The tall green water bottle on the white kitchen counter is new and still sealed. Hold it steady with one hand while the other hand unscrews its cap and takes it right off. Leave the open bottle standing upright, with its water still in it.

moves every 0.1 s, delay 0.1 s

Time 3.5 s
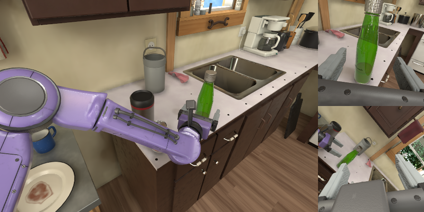C537 R608518310430508571536418545094e631574215 L539587367542510590590502457094e444534302

R499500499492501507500 L507521510494490501500
hold
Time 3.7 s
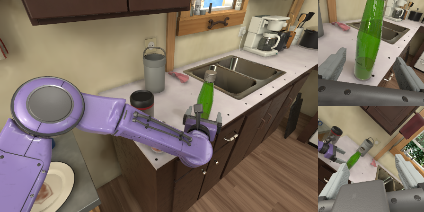C537 R608518310430509571542425551094e630574215 L541593369534515593594500465094e452538304

hold
hold
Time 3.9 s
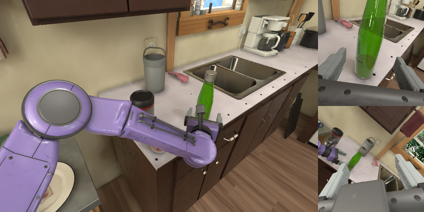C537 R608518310430509571543427552094e631574215 L541595370532517593595500468094e455540304

L500500500
hold
L501503506
